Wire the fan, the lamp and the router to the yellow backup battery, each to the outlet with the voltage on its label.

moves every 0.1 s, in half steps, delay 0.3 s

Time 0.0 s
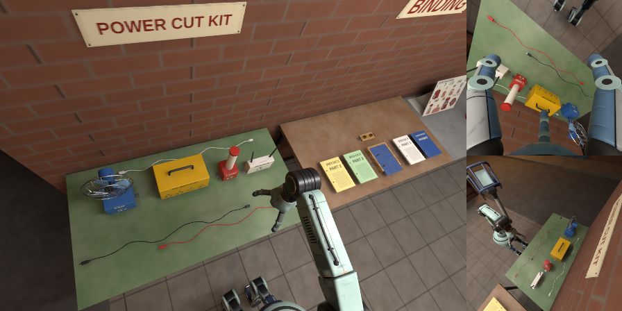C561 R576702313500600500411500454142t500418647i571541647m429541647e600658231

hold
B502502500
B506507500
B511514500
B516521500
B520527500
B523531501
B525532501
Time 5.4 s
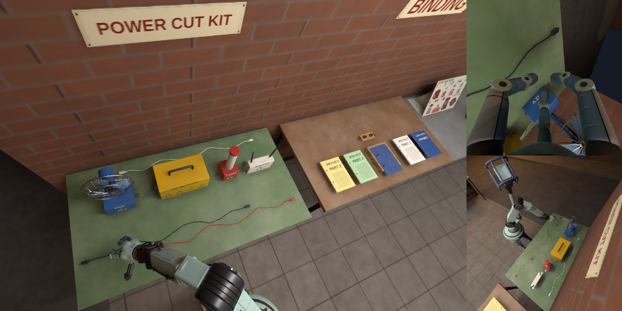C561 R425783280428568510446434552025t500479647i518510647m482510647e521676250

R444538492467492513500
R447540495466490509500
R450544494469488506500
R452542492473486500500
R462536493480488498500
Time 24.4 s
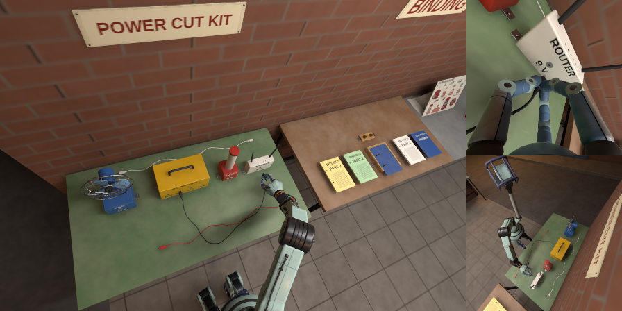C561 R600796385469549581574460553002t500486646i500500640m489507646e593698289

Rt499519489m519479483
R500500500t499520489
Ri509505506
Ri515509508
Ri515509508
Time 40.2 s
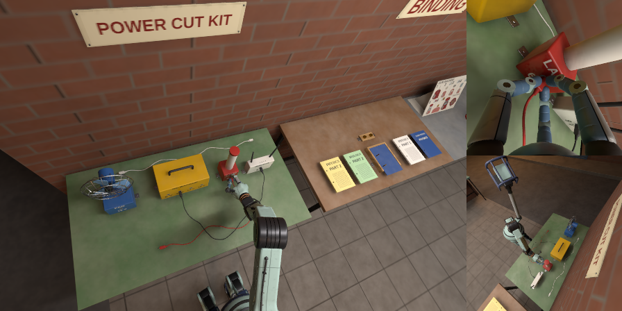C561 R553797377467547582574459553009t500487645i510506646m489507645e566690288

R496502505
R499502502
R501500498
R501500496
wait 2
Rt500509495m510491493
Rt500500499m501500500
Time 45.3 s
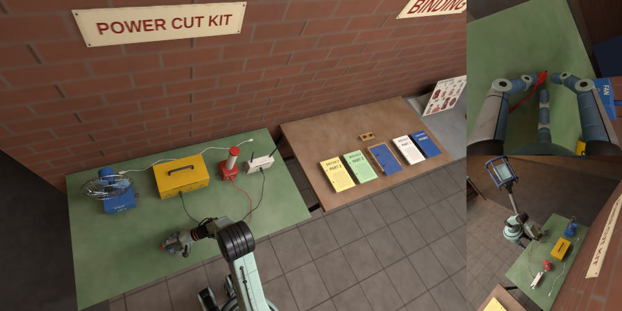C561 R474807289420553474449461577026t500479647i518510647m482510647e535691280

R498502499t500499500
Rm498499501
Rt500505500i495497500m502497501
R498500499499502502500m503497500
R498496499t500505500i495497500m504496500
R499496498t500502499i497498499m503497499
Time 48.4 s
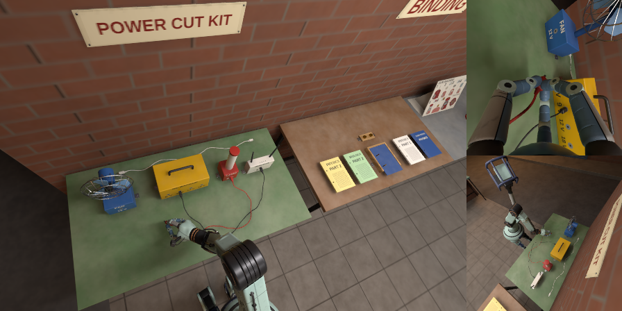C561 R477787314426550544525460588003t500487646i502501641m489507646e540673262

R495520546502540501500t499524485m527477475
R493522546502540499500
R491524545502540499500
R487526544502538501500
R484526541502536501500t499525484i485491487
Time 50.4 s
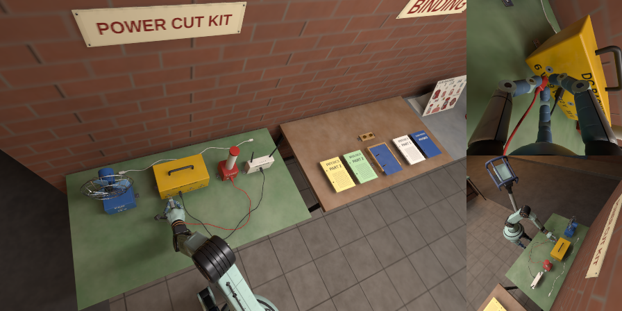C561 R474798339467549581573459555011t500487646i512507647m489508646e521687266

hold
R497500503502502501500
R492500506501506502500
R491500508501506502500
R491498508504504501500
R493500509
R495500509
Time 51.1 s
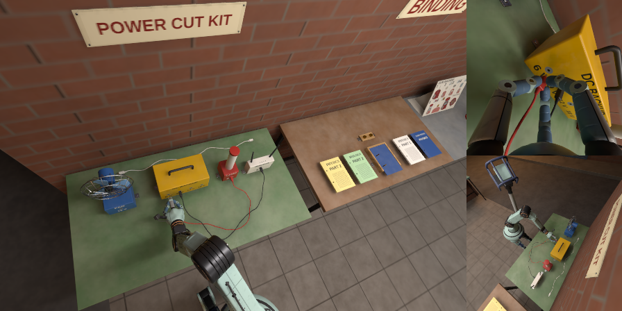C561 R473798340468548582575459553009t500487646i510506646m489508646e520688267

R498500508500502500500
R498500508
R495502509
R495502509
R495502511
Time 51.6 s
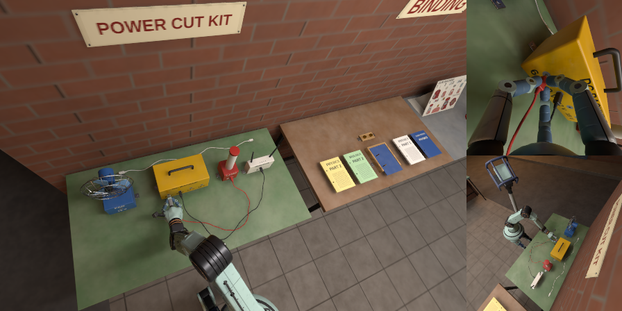C561 R471797342470547583576459551009t500487646i510506646m489508646e519690267

R494502513
R494500515
R493500517
R493500517
R494500519
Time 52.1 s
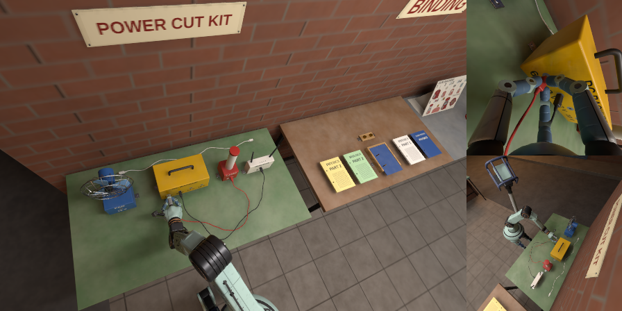C561 R471798343470547583576459551009t500487645i510506646m489508645e519690268

hold
hold
hold
R495502511
hold
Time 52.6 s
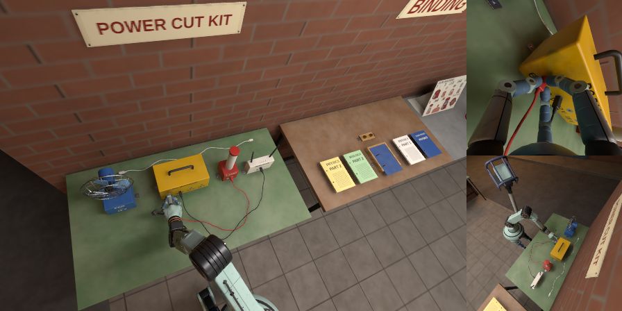C561 R471798345470547583576459551009t500488645i510506646m489508645e519691268

R498502508
R499502502
R500500500
R501500498
R501500498
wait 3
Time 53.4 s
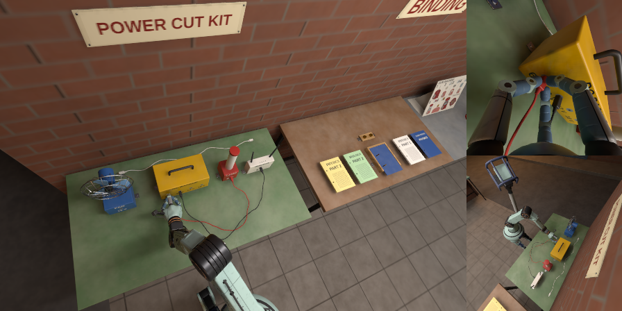C561 R471798344470546583576459550009t500487645i510506646m489508646e519690268

Rt500513493m516487489
R500500500t500505498m505494497
Rt500499500i501501500m499500500
Rt500497500i503502500m497500500
R501500498t500495500i505503500m496501500
R502496492
R508482479t500498500m497501500
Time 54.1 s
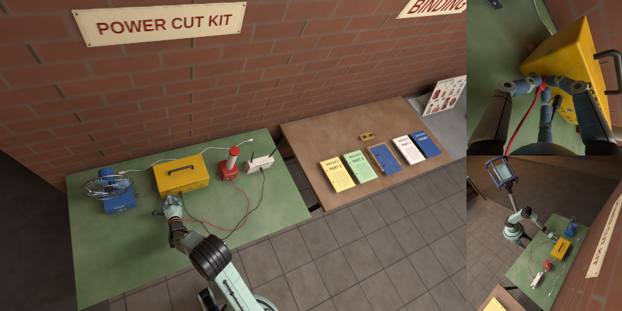C561 R471798344470546583576459550013t500485646i511507646m488510646e519690268

R512470466500498500500t500499500i503501500m498500500
R515462454500490500500t500498501i503501501m498500501
R519456449499480498500i502501501m498499501
R521452448497472497500i502501501
R519452447497466497500t500499500m499500500
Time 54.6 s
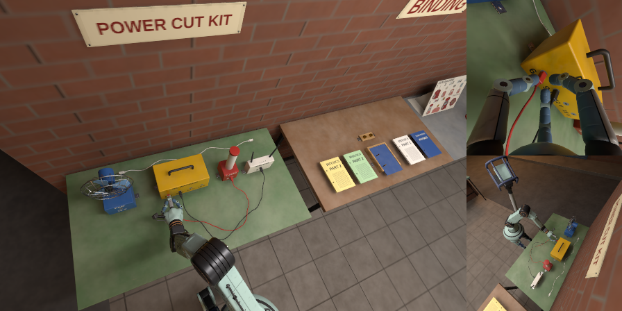C561 R473792337467546582574458553022t500481646i516509646m484511646e522684263

R517452449497462497500m499500500
R517452447497460497500t500499500
R519452447497460497500
R517452447497460497500
R517452449499460498500
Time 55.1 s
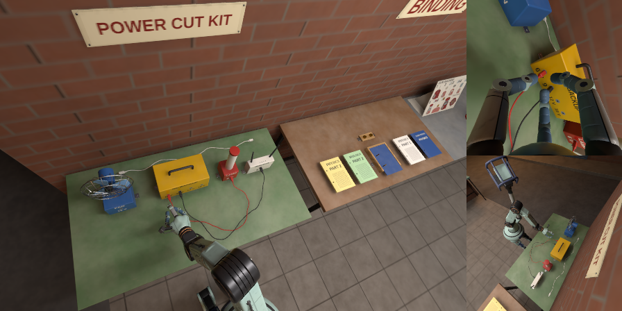C561 R477778322445549567552458574025t500479646i518510647m482510647e538669254

R517454449499462496500
R515462456497470495500
R509470467499478498500
R505484483498488499500
hold
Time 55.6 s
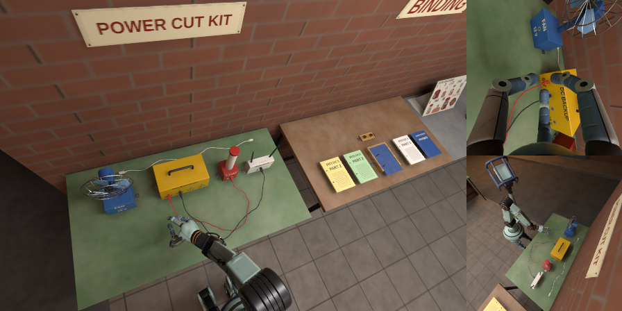C561 R482766307427552545523457587026t500479647i518510647m482510647e553659241

hold
hold
B504504500
B512510500
B521517500
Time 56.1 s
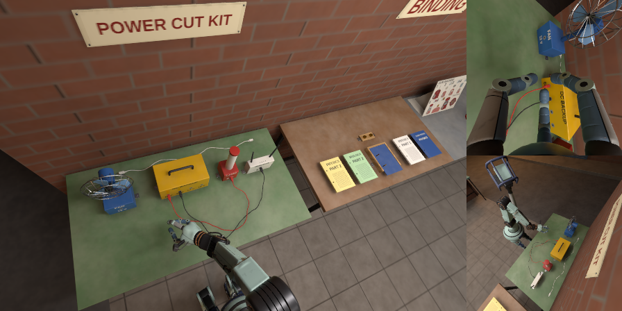C561 R482764305425553540518458589026t500479647i518510647m482510647e555658239

B528523500
B533528500
R498500499 B537531500
B538532500
B537532500
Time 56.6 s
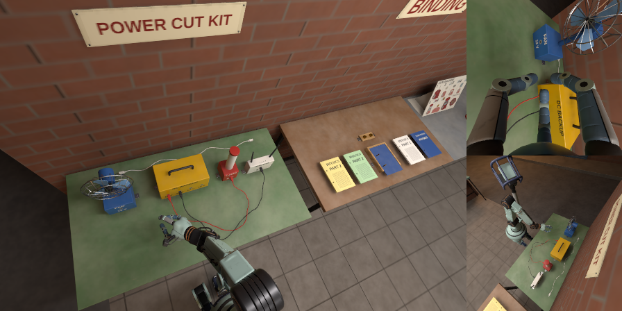C561 R468764311425553540518458589026t500479647i518510647m482510647e540658245

B535530500
B530526500
B525521500
B517514500
B508506500
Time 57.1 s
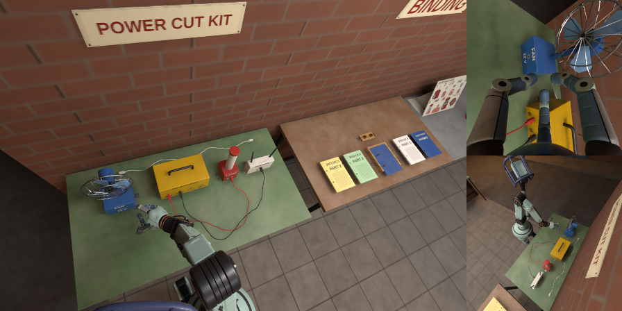C561 R443764321426553540518458589026t500479647i518510647m482510647e516658255

hold
hold
hold
hold
hold
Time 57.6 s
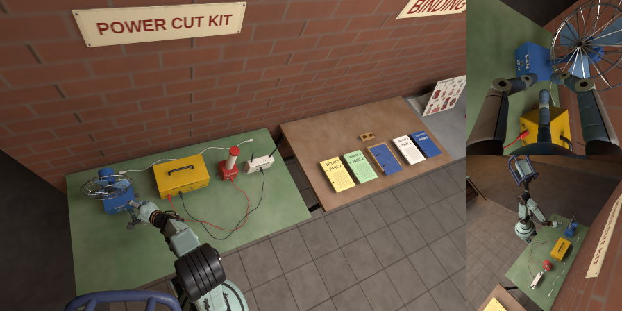C561 R438764323425553540518458589026t500479647i518510647m482510647e511658257

hold
R500496500
R499482502
R499462504
R500438506498498499500
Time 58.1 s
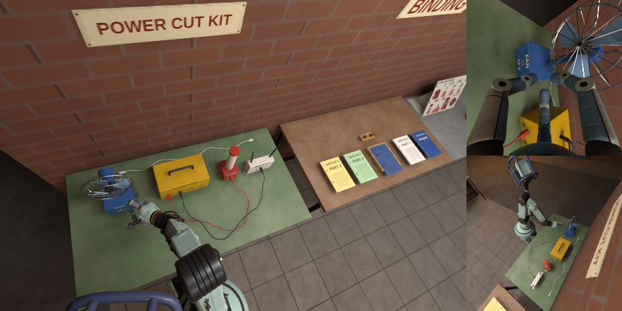C561 R438764323425553540518458589026t500479647i518510647m482510647e511658257

R502420513499496498500
R504410524499494498500
R507408535497492497500
R512414553495490494500
R516426569496488493500
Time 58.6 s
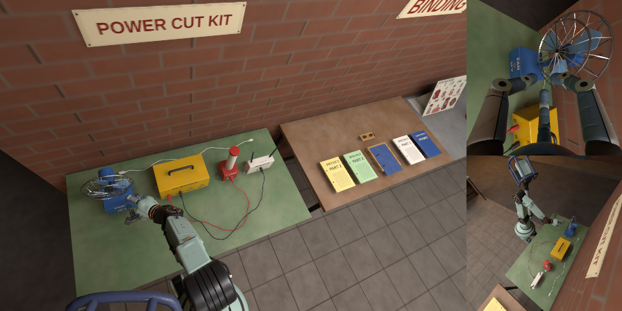C561 R438746326425554538515458590026t500479647i518510647m482510647e518655245

R515454585496488493500
R514480596496486493500
R511506601496484491500
R505528597496484491500
R499546591495482490500
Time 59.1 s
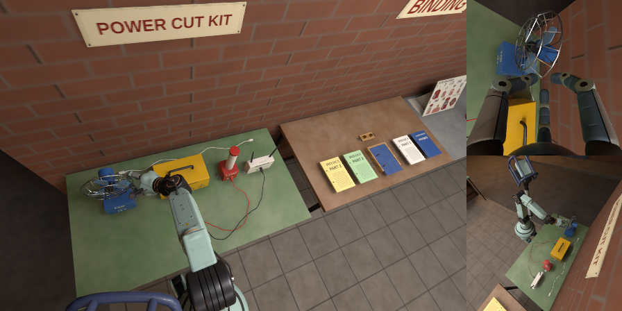C561 R442729346425560527502461592026t500479647i518510647m482510647e515657254

R492560585495480488500
R484570577497480489500
R479574567499482489500
R473580557499484489500
R469584549500486492500
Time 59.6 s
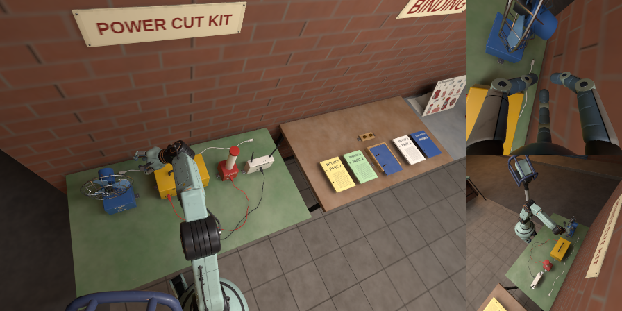C561 R442743370429569510481467592026t500479647i518510647m482510647e508672284

R461588541500486494500
R458586530500488494500
R454588522502492494500
R451588513501492496500
R449588504501494496500
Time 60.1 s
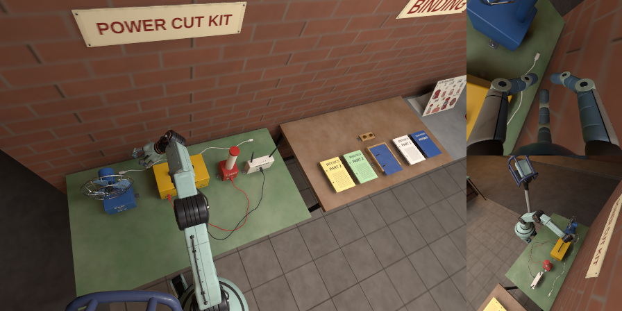C561 R433767382434575499465471589026t500479647i518510647m482510647e499694304

R446588499501496496500
R450572492
R458560488500500500500
R470544489
R479532492
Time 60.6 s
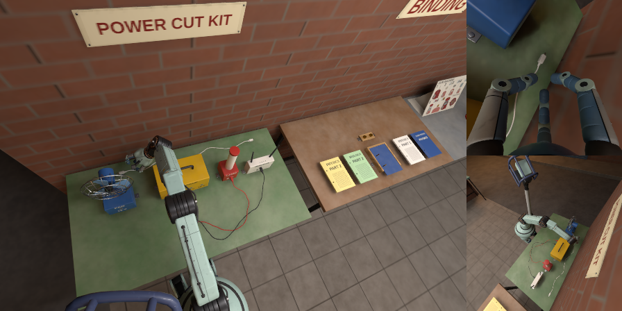C561 R419790383437578496459472587026t500479647i518510647m482510647e490712311

R489516495
R496504499
hold
hold
R484512499
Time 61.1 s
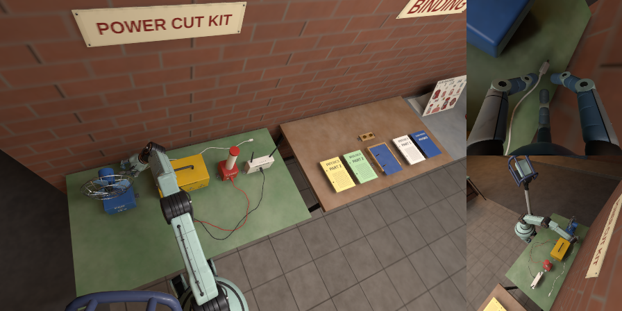C561 R413798382437578496459472587026t500479647i518510647m482510647e487717311

R468526497
R463536498
R467538499502498501500
R473532499
R482522499
R492512500
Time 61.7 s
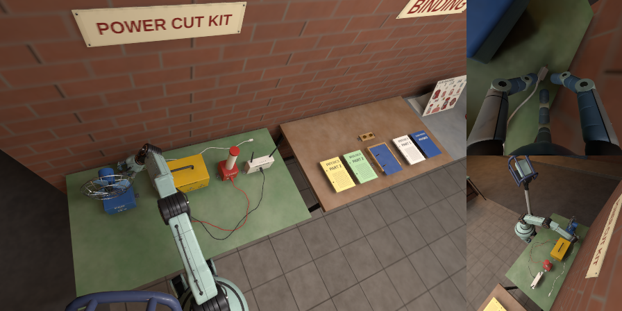C561 R407803381437578496459472587026t500479647i518510647m482510647e483725312

hold
hold
R500502500500502500500t500504500i496498500m504497500
R498500499
Rt500504500i495498500m504497500
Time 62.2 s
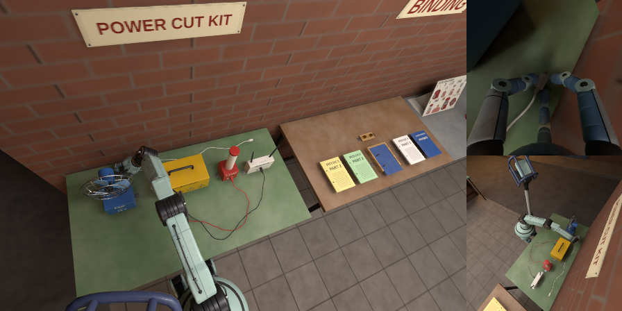C561 R404807381437578496458471586025t500479646i518510647m483511646e482729312

Rt500504500i495498500m504497500
Rt500502499i497498498m504498498
Rt500507496i492495494m510494494
Rt500511494i487492491m515491490
Rt500512494m513490491
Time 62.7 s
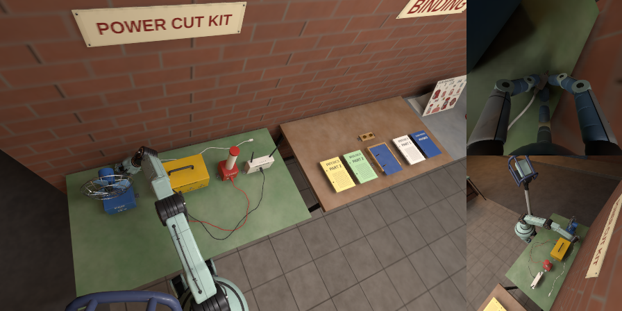C561 R404807381437578496459471587015t500484647i512507647m486508647e482728312

Ri493496497m512489492
Rt500507497i499500501m507491496
R502498501t500509496i498499500m509490494
R508488502t500515492i491495494m517485487
R515472506i492495494m516485487
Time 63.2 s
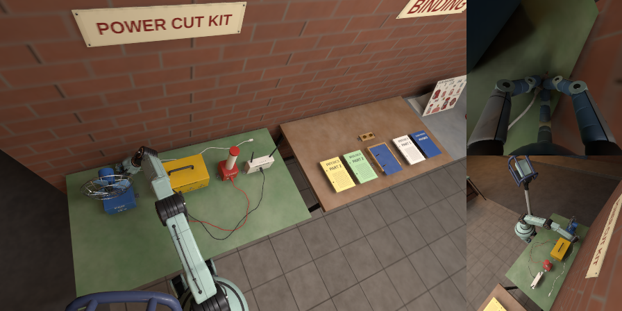C561 R404807381437578496459471587007t500485645i505503642m489508645e482728312

R524450509i493495495
R534432512i494496497m516485488
R541418516i495497497
R546410520498500499500
R547408518499502504500t500516491i495496496m517484486
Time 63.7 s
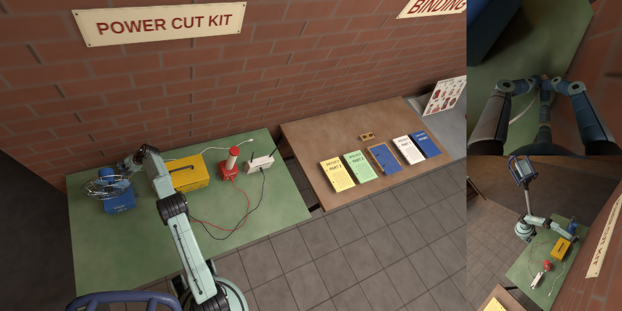C561 R408799383437578496459471587005t500486645i503502641m489508645e485720311

R549406518500506508500t500518490i492495495m519482484
R551408519500512515500t500515492i496497498m515484488
R553406519500518521500
R551408519502522523500i497498498m515483487
R551406519503524526500
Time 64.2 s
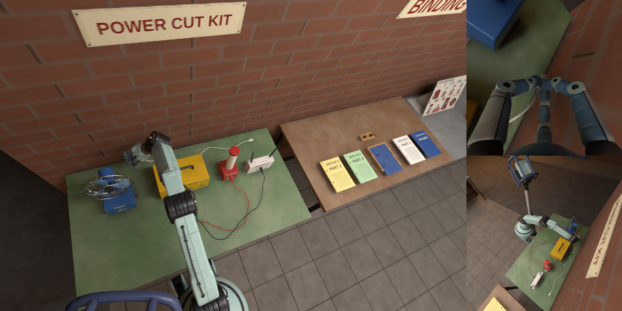C561 R421774388433575499464469588004t500485646i503502641m489507645e495705309

R551408519504526528500
R551410519506526529500
R551408519509526527500t499516491i498498499m515483487
R551410519509524527500
R551408517511526528500
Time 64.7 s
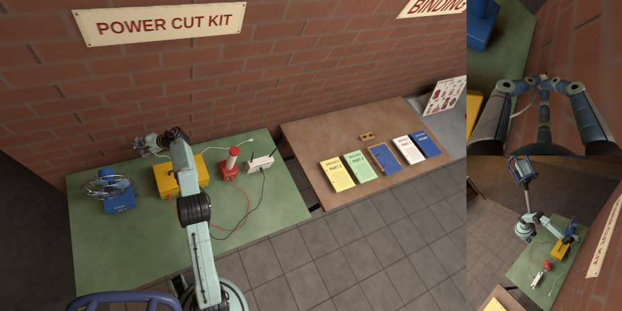C561 R435748393419556517493461592005t500485646i503502641m489507645e506687300

R549410516511526526500t499518490m517481485
R549410518514526525500t499517490i499499500m515482486
R547410518516524525500t499518489i498498499m517481485
R547410518516524525500t499519489i497498499m518480484
R549410518516526523500t499520488i496497498m520479482
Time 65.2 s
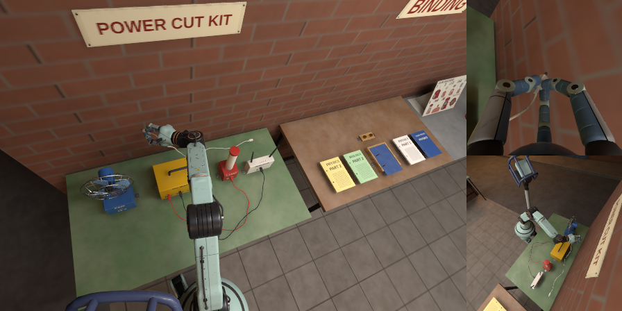C561 R449721399415531542526455585004t500485646i503502641m489507645e513675289

R547410518519526522500t499521487i495496497m521479481
R547408518519526522500t499523485i493495495m523478478
R547410516519526520500t499524485m523477478
R547410516521526521500t499523486i494495496
R547408516524526519500t499522487
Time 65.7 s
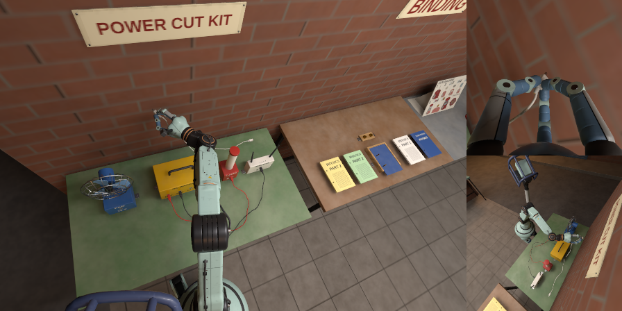C561 R462695404424504564555451568004t500486645i503502641m489507645e516668280

R545408517524526517500t499522487
R545406517524528517500t499522486i495496496m523477477
R546406515524528517500t499522486i495496497
R544408515525526515500t499522486i496496497
R544406515527526514500t499522486m522477478
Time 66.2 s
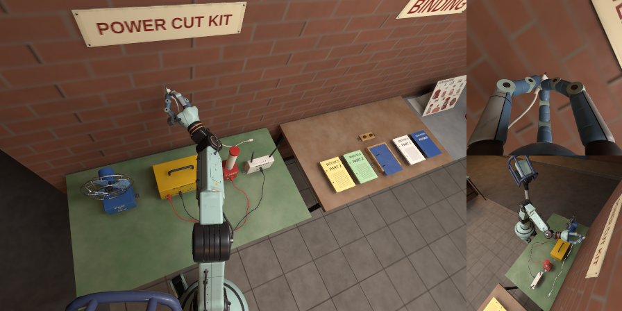C561 R476669409443477579577452542004t500486645i502502641m489507645e517665274

R544406513528526512500t499522486
R542404512528526512500t499522486i497497498
R541404510524522509500t498522486m522476478
R536410506519518506500t498522486
R530424503512512503500t498522486
